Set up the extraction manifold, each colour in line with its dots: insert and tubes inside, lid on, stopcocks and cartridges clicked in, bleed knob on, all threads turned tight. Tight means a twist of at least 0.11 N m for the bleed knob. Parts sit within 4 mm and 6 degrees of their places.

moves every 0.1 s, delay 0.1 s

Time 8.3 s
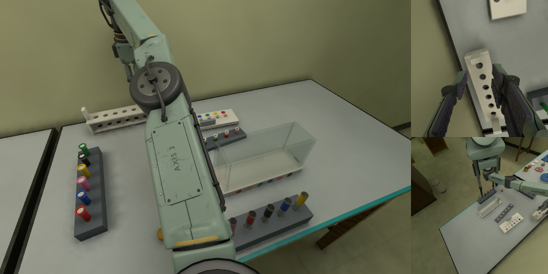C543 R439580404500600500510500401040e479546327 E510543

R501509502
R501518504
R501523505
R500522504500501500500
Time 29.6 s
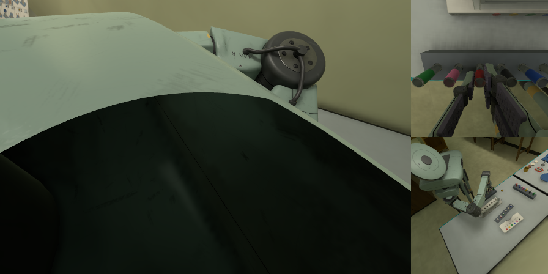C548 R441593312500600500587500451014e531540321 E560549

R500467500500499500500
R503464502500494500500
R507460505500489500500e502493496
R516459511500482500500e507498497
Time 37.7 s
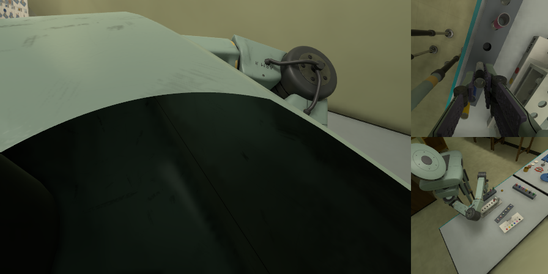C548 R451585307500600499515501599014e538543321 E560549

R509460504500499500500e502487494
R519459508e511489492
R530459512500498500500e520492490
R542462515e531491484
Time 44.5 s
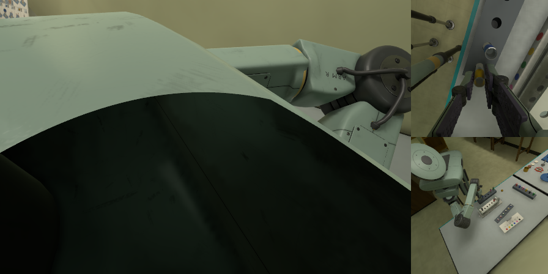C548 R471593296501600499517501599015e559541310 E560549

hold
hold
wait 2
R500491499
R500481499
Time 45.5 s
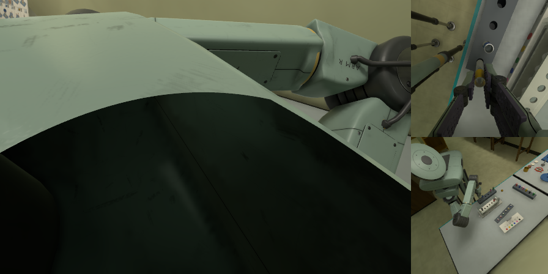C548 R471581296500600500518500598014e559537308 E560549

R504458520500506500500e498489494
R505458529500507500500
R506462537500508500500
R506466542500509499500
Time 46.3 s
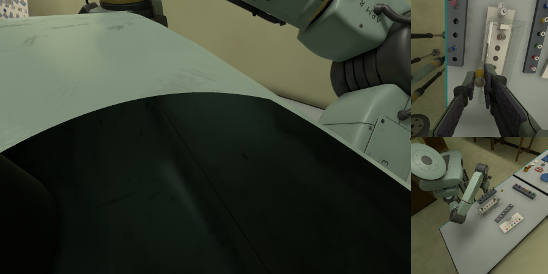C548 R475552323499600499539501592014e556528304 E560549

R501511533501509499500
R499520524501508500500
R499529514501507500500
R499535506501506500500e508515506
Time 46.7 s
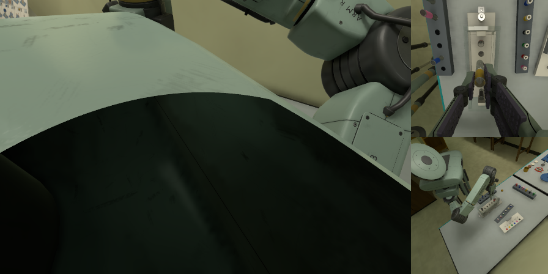C548 R475557335500600499551501586014e554529306 E560549

R498534502500505500500
R497529501
R497517500
hold
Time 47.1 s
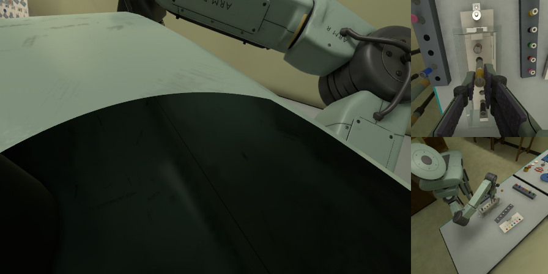C548 R474571336501600499555500583014e556534308 E560549

R500500500
R500500500
R500501500
R499504500501501501500
R499509500
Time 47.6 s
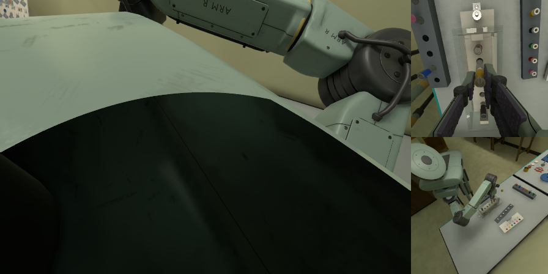C548 R474572336500600500555500583014e556535309 E560549

R500517500
R501524500
R500528500
R500527500
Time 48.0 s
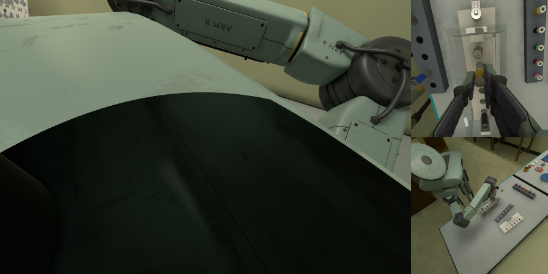C548 R474580336500600500556500583014e558538309 E560549

R500521500
R500513500500500500506
R500506500
hold
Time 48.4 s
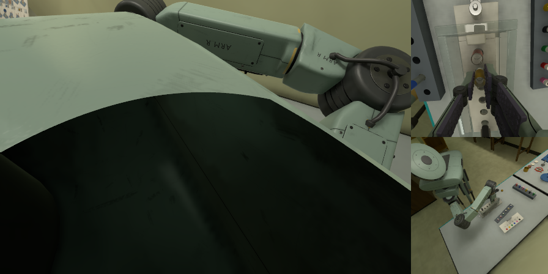C548 R474587336500600500556500583018e559541310 E560549

hold
hold
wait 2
R501489500
R501478500500501500500
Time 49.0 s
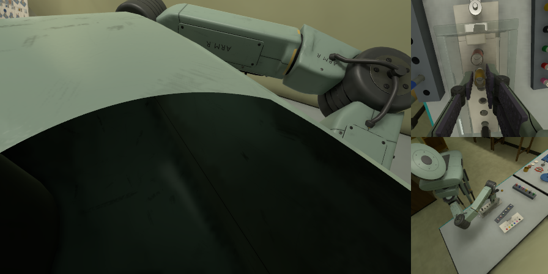C548 R474587336500600500556500583020e559541310 E560549

R500471500
R496470501500501500500
R488473500
R479479498500500500508
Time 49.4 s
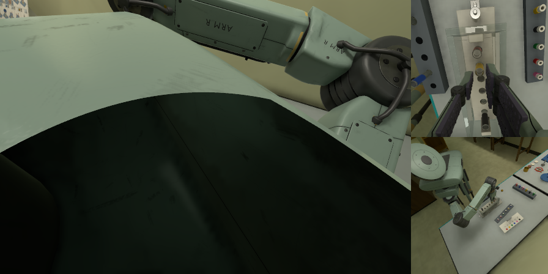C548 R474577336499600500557500582020e558536309 E560549

R468487494500499500500
R460495492
R454503489500498500500e460505519
R449509487500497500500e456515524
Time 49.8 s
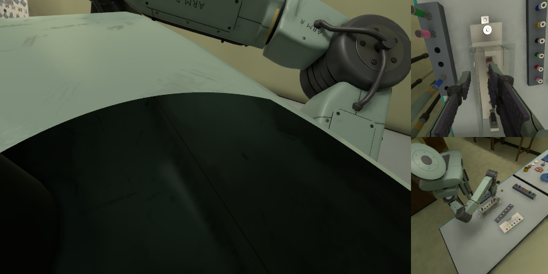C548 R462571334500600500556500583028e547532312 E560549

R448516486500497500500e455513520
R449519486500497500500e456506513
R451521486500497500500e458505509
R454521487500497501500e460506507
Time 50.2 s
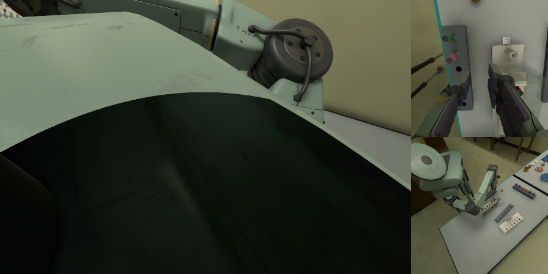C548 R441576328501600500553500585028e528536319 E560549

R462519489e467507505
R470515491501498501500
R484508495
R494503499
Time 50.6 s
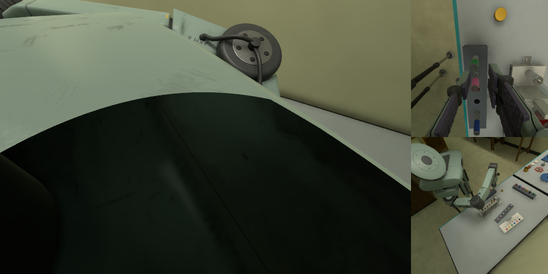C548 R424584323501600500550500587028e513538321 E560549

hold
hold
R500507499
R499515499
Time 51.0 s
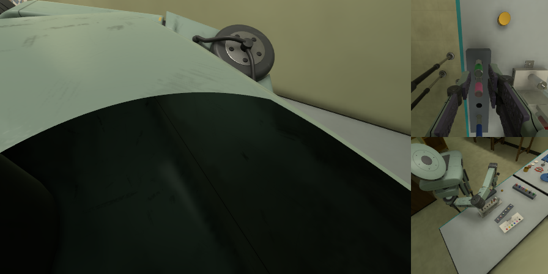C548 R423585323500600500550500587028e512538321 E560549

R499520499499500500500
R500519500499500500484
R500513500
R500506500
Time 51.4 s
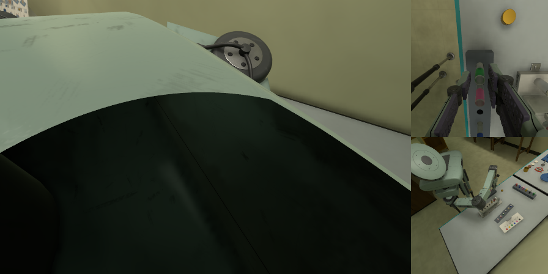C548 R423591323500600500550500587028e512541323 E560549

R500502500
hold
hold
hold
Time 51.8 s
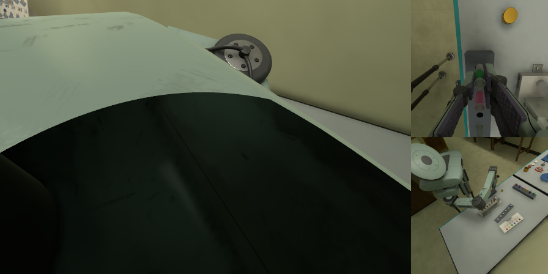C548 R423593323500600500550500587014e512542323 E560549

hold
R500493500
R499484499500501500500
R499475500
R500470501500501500500
R503465503500501500500
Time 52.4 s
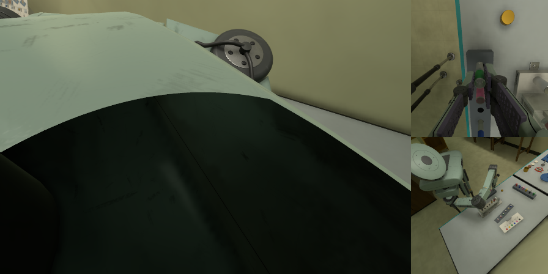C548 R422587323500600500550500586014e512539322 E560549

R507462504500501500500
R518462507500502500500
R529462510500502500500
R542463510
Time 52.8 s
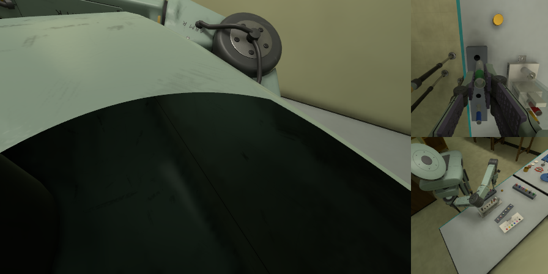C548 R426572324500600500552501585014e514533319 E560549

R551465509500501500500
R557470507500502499500e545494490
R562474507e548498489
R562482506500501499500
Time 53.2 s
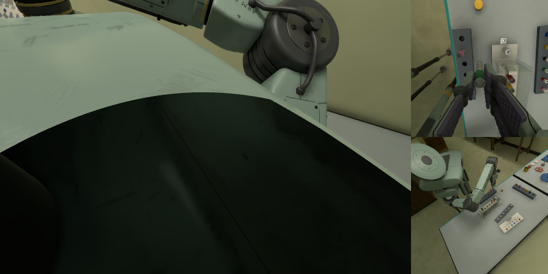C548 R446558328499600500554500584014e530529315 E560549

R562489505
R557498504499501499500
R550506504499501499500
R539515503
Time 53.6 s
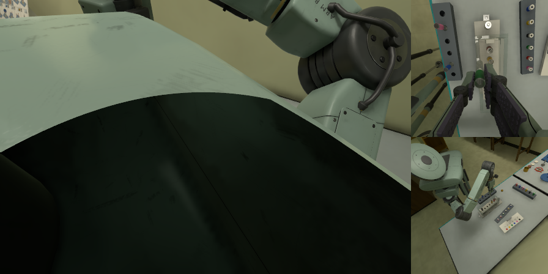C548 R470553331499600500555500583014e549530310 E560549

R526521501500501500500
R514527501e517519500
R505531501
R499531501
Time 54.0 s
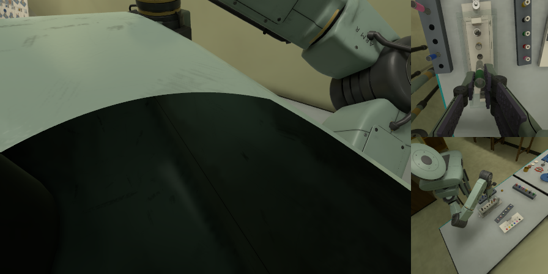C548 R482561332499600500556500583014e561537307 E560549

R496526501
R496516500
hold
hold
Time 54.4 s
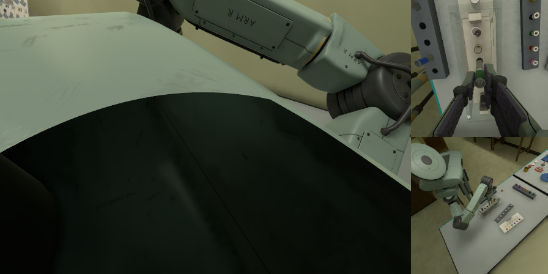C548 R482571332499600500556500583014e563542308 E560549

hold
R499504501500499499500
R499509502
R499517501
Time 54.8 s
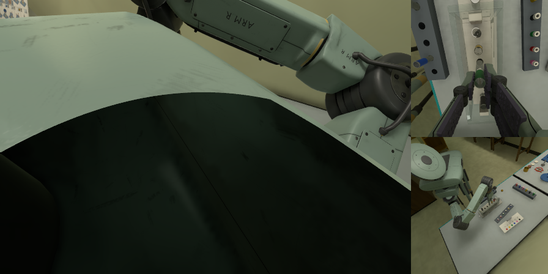C548 R481572332500600500555500583014e563542309 E560549

R500524500e506505498
R500528500e508500494
R500527500e507501495
R500520500e505504498
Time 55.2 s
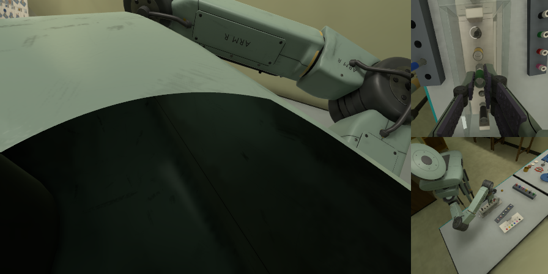C548 R481582332500600500555500583014e564544308 E560549

R500513500500500501506
R500506500
R500502500500500500500
R500500500
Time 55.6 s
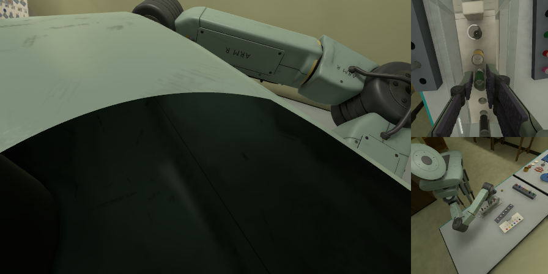C548 R481587332500600500555500583020e566545308 E560549

hold
hold
hold
hold
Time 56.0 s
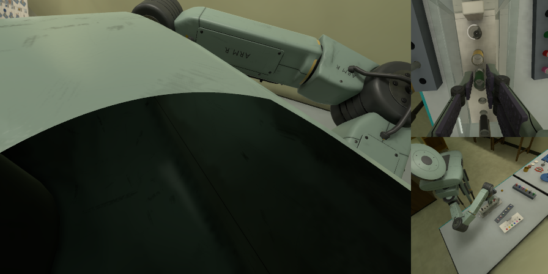C548 R481587332500600500555500583020e566545308 E560549

hold
hold
hold
hold
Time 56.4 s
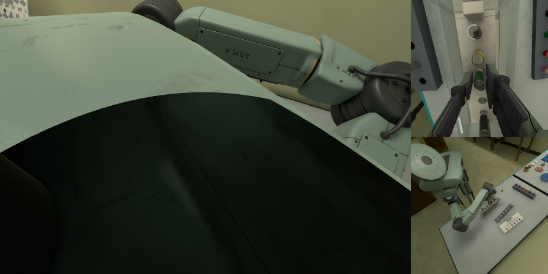C548 R481587332500600500555500583020e566545308 E560549

hold
hold
hold
hold
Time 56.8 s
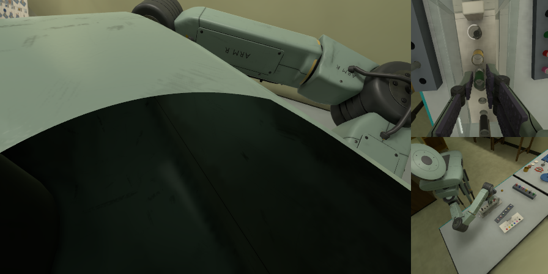C548 R481587332500600500555500583020e566545308 E560549

hold
R500489501
R500478501500501500500
R499470500
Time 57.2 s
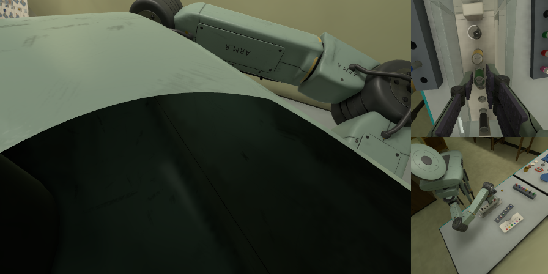C548 R481583332500600500556500583020e565543307 E560549

R498469498500501500500
R493473492
R488480485500499500508
R483490476500498500500
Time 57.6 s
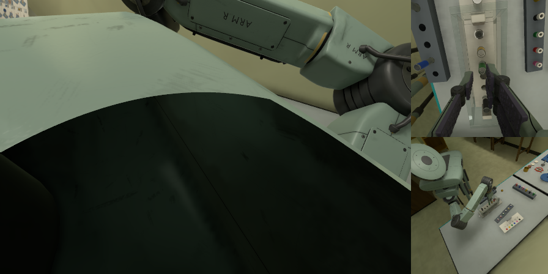C548 R479572330500600500556500583020e563538306 E560549

R479498470500498500500
R476508465500497500500
R476515463499497500500e486497508
R477521462499497500500e485503511
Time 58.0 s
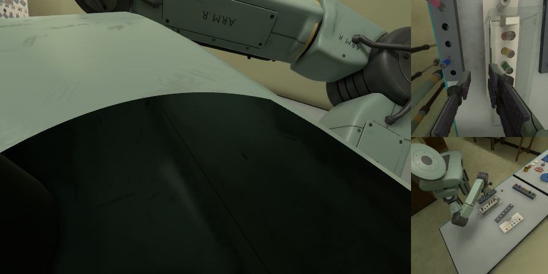C548 R471573317500600501553499585028e558534307 E560549

R478524465500497500500e482514518
R481524469500497501500e482516518
R485520475499498501500e487509512
R492512486499499500500e493502505
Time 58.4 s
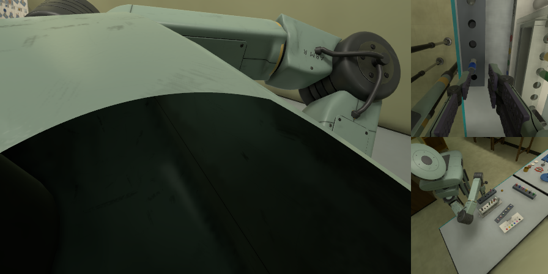C548 R462582303500600500550500587028e551538313 E560549

hold
R500500500
hold
R500501500
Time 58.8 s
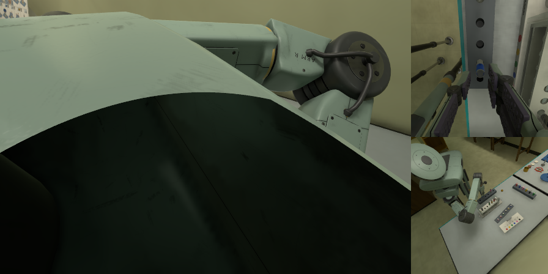C548 R461585301500600500549500587028e549538314 E560549

R501507501
R501514501
R501518500
R500518500500500501484
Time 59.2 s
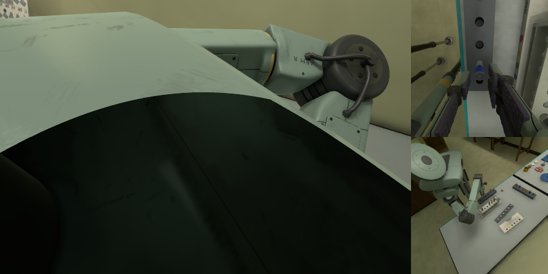C548 R461588301500600500549500587028e549539314 E560549

R500513500
R500507500
hold
hold
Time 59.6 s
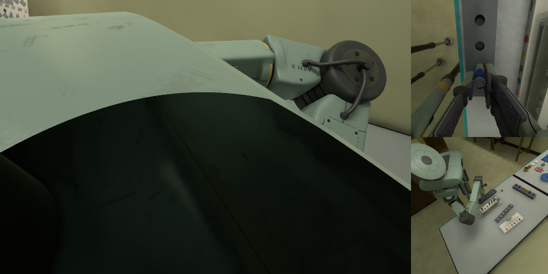C548 R461593301499600500549501587015e550541315 E560549

R500492500
R500482499
R499471500500501500500
R499466501e496488496
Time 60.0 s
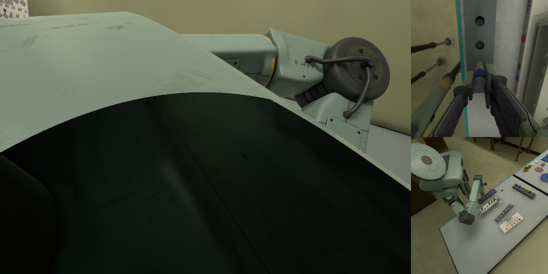C548 R461588301499600500549500587014e550540315 E560549

R502462504500501499500e497488495
R506459507500502499500e500487493
R513458513
R520458519500501500500
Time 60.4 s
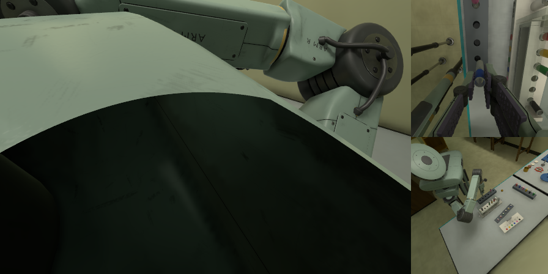C548 R463572303500600500551500586014e549535312 E560549

R527462525500501500500
R531466528500502500500
R534472530
R534480530500501499500
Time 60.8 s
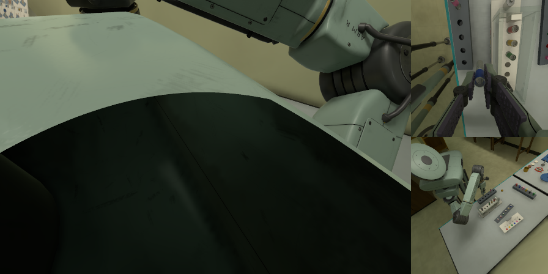C548 R474556313499600500553501585014e555532308 E560549

R532490528500502499500
R529498526e517506492
R523509520e517507492
R517519515e517504489
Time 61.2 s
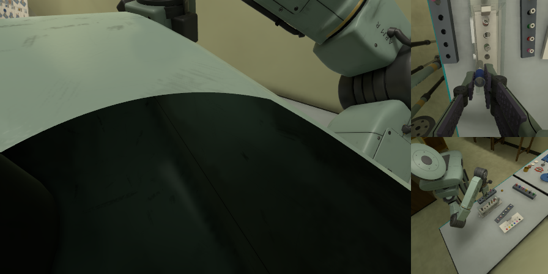C548 R486553325499600499555501584014e562535305 E560549

R509528507e515502489
R503533503501501500500
R498533501
R496529501
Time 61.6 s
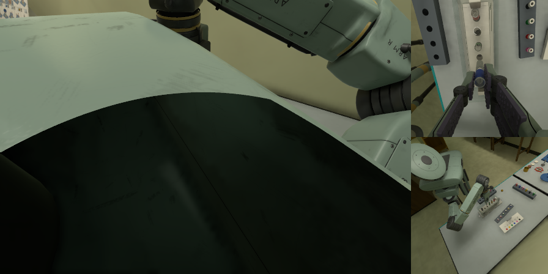C548 R489565328500600500555500583014e569537301 E560549

R497518501
hold
hold
hold
hold
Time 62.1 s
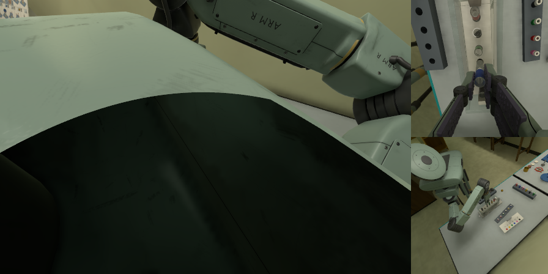C548 R489571328500600500555500583014e570540302 E560549

R500504500
R501510500
R501519500
R500525500
R500528500
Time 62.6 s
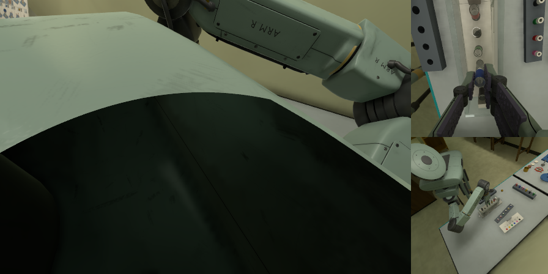C548 R489576328500600500555500583014e571543302 E560549

R500526500
R500521499
R500513500500500500506
R500506500
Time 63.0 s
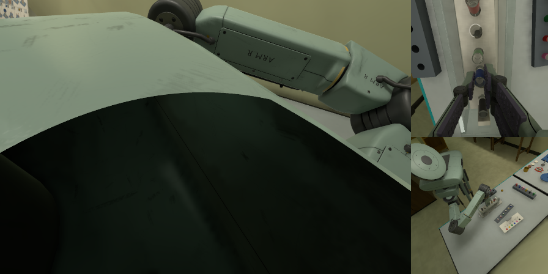C548 R489585328500600500555500583014e573547303 E560549

hold
hold
hold
hold
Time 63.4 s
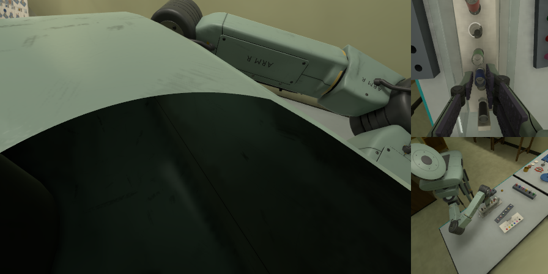C548 R489587328500600500555500583020e573547303 E560549

hold
hold
hold
R501489500
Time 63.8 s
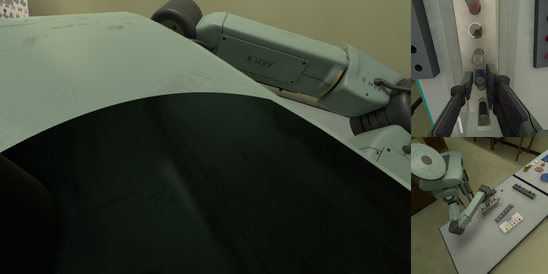C548 R489587328500600500555500583020e573547303 E560549

R501478500
R499471500500499500500
R496471501500498499500
R487474500e484487507
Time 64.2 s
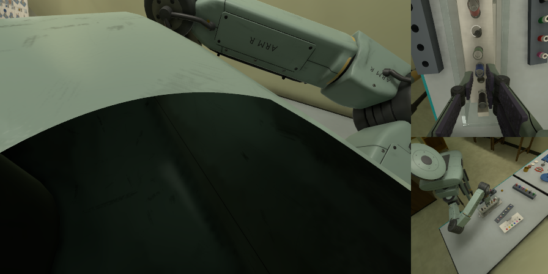C548 R489578328499600500555500584020e572544302 E560549

R477479498500499500508
R464488495500498500500
R456496493
R448504491500498500500
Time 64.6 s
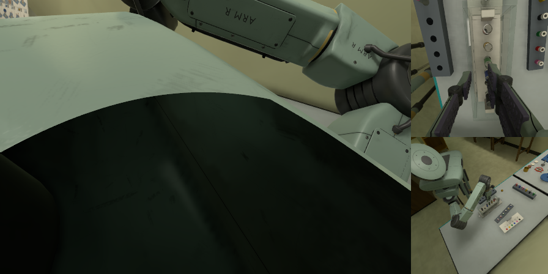C548 R478571327500600500552500585028e563538306 E560549

R445509490
R442514488500498500500
R443518488e450507524
R445521489500498501500e450519526
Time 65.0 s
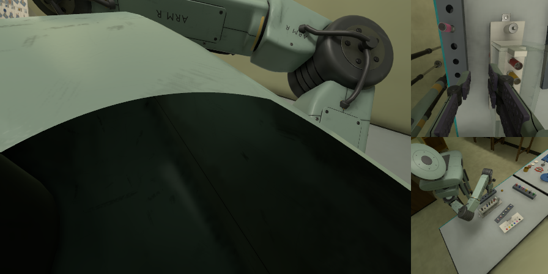C548 R455575322501600500551500586028e545533313 E560549

R449522490e454516519
R458519491e463508510
R467515493
R482510497500499501500
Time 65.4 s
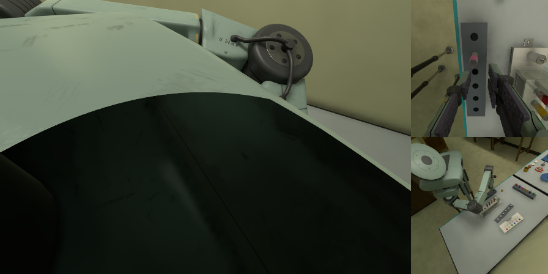C548 R435583318501600500549500587028e525538321 E560549

hold
hold
hold
R500507500
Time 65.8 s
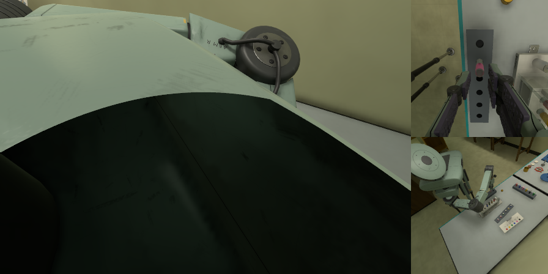C548 R432584317500600500549500587028e521539322 E560549

R500515500
R500520500
R500518500501500500484
R500512500
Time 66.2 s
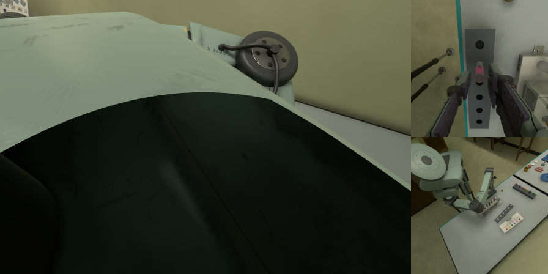C548 R432591317500600500549500587028e522541323 E560549

R500506500
R500502500
hold
hold
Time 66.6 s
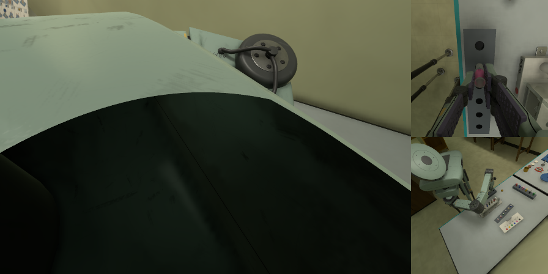C548 R432593317500600501549499587014e522542323 E560549

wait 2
R500493500
R499485500
R499477500500499500500
R500473500
